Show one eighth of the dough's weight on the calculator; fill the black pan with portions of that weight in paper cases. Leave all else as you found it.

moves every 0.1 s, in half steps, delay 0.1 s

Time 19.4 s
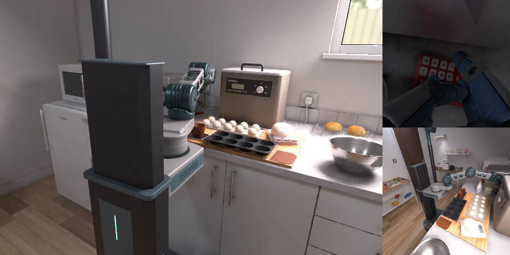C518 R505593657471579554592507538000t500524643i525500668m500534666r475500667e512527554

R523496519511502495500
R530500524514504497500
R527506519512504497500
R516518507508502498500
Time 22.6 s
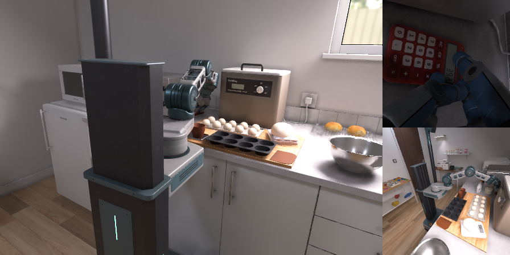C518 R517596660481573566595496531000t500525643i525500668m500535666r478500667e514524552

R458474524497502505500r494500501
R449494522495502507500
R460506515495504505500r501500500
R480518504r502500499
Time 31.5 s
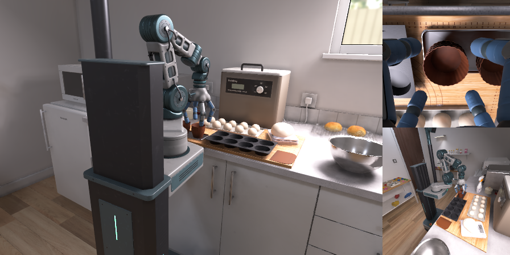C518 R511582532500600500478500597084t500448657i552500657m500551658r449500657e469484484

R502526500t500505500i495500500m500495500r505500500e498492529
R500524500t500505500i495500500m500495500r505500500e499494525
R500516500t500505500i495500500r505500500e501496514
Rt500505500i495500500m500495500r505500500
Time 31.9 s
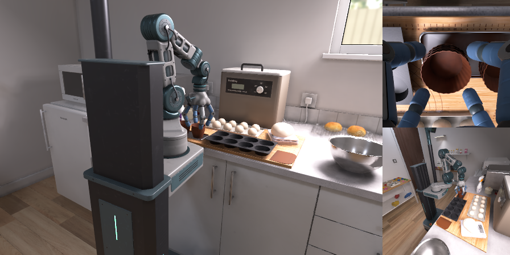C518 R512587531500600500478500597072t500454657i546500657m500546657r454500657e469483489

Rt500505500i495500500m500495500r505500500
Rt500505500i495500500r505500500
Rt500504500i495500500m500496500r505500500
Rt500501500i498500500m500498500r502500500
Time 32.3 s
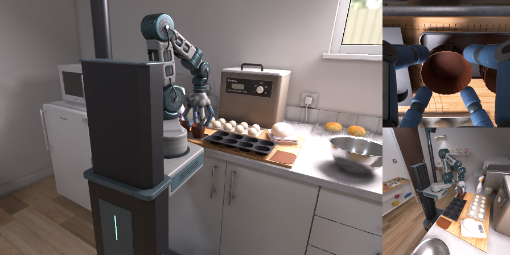C518 R512587532500600500478500597065t500459658i542500658m500543657r458500658e469483489

R500488500r502500499
R500468500e478502493
R507458496e474500495
R519458492e482500502
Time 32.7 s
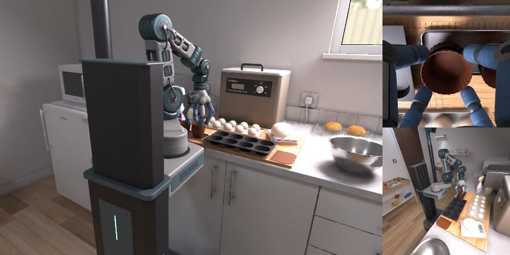C518 R512582531500600500478500597065t500458658i542500658m500542658r458500657e466483488

R549472481e502496516
R579488470e529496530
R601498459
R613500454
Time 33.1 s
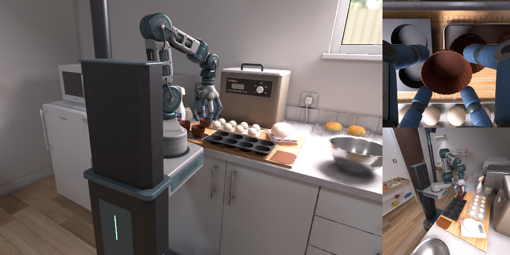C518 R526578526500600500478500597065t500458658i542500658m500542658r458500657e470482493

R617500453
R617500453
R615500454
R615500454
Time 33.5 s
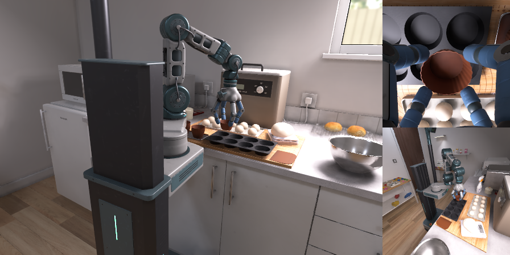C518 R551578516499600500478500597065t500458658i542500658m500542658r458500657e489482497

R615500454
R617500453
R613506454
R607514456
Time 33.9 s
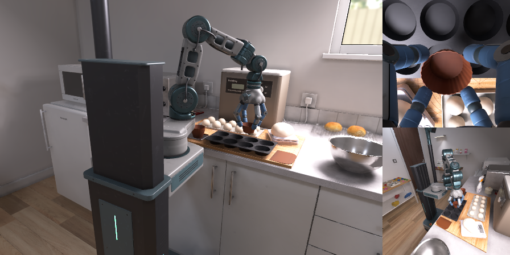C518 R575579507499600500478500597065t500458658i542500658m500542658r458500657e510484496

R586520464
R560522474
R532516487
hold
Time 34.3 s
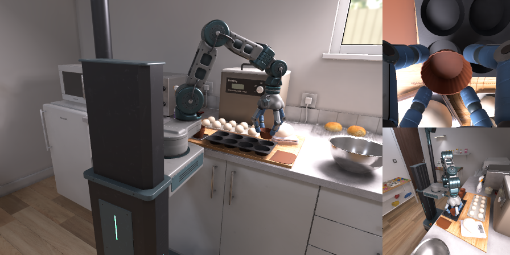C518 R588583501499600500478500597065t500458658i542500658m500542658r458500657e524487494

R502502502
hold
R500500500
R500502500
R500510500
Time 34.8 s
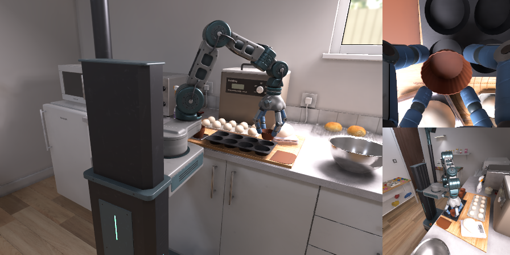C518 R589583501500600500478500597065t500458658i542500658m500542658r458500657e524487494

R500522500
R500530500
R500534502
R500532502
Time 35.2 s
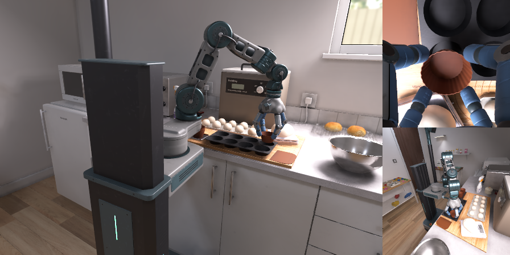C518 R589588501500600500478500597065t500458658i542500658m500542658r458500657e526488495

R500526500
R500518500
R500510500
hold
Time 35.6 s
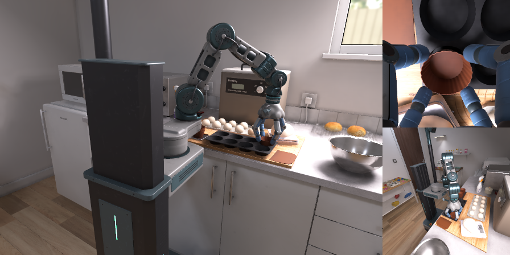C518 R589593501500600500478500597065t500458658i542500658m500542658r458500657e528489495

hold
Rr501500500
R500498500i499500500m500499500
R500492500t500499500i501500500m500501500r499500500
R500478500t500497500i503500500m500503500r498500500
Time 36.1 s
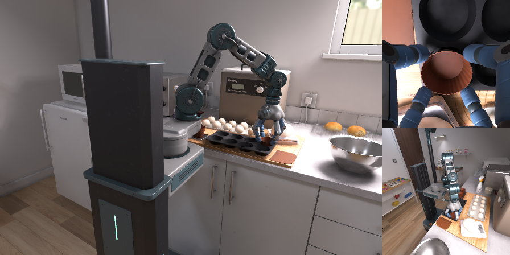C518 R589592501500600500478500597066t500458658i543500658m500543658r458500657e528489495

R496466501t500495500i505500500m500505500r495500500
R481462506t500489500i511500500m500511500r489500500
R458466515t500490500
R428478528r493500500
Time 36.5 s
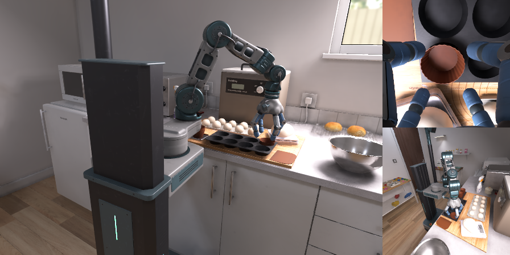C518 R585585503500600500478500597085t500448658i552500658m500552658r449500657e521486495

R406492539
R393498544
R389500545
R389500543
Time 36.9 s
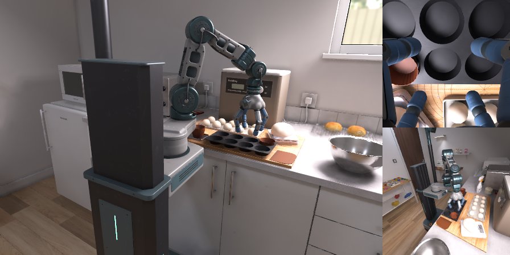C518 R564584511501600500478500597090t500445658i554500658m500554658r446500657e503483497

R389500543
R389500543
R389500545
R389500545e414500493
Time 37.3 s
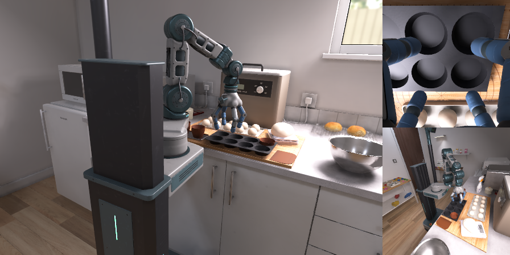C518 R540584520501600500478500598090t500445658i554500658m500554658r446500657e483482496

R389500545e418500492
R393500542e428500488
R402500538e439500485
R427500529
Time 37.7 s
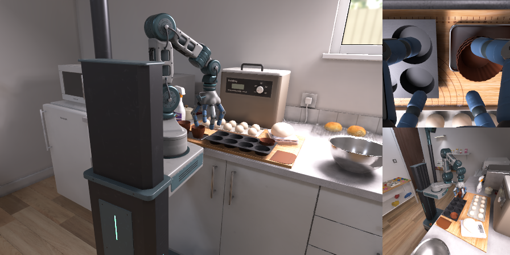C518 R516584530501600500478500597090t500445658i554500658m500554658r446500657e468482493

R449498520
R478500511
R493500504
hold
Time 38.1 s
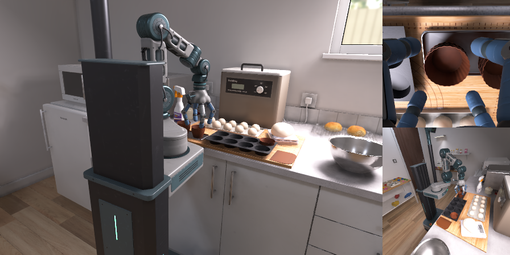C518 R512584532500600500478500598090t500445658i554500658m500554658r446500657e464482492

hold
R502500500
hold
hold
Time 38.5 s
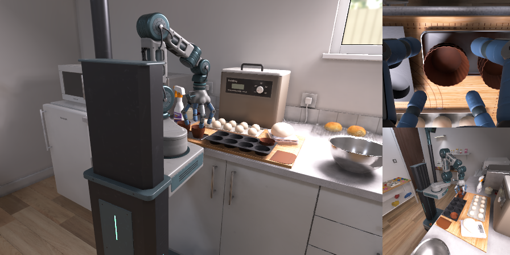C518 R512584531500600500478500597090t500445658i554500658m500554658r446500657e464482492

R502500502
hold
hold
hold
R500512498t500505500i495500500m500495500r505500500
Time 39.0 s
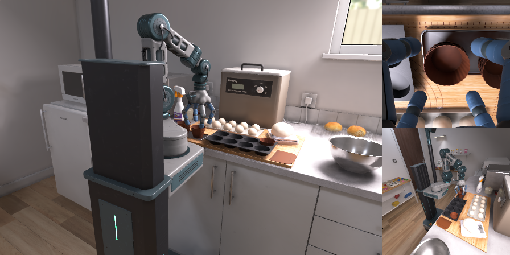C518 R512584532500600500478500597090t500445658i554500658m500554658r446500657e465482492

R500524500
R500526500t500505500i495500500m500495500r505500500
R500520500t500505500i494500500m500495500r505500500
R500512498t500505500i494500500m500495500r505500500
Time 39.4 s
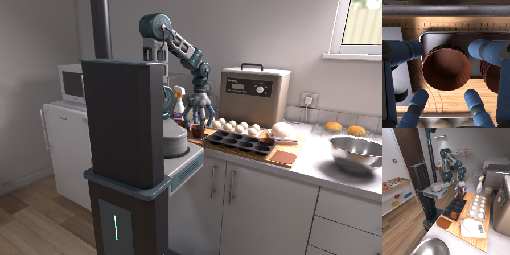C518 R512589532500600500478500597080t500451658i550500658m500550658r451500657e467482494

Rt500505500i494500500m500494500r505500500
Rt500506500i494500500m500494500r505500500
Rt500506500i494500500m500494500r505500500
Rt500506500i494500500m500494500r505500500
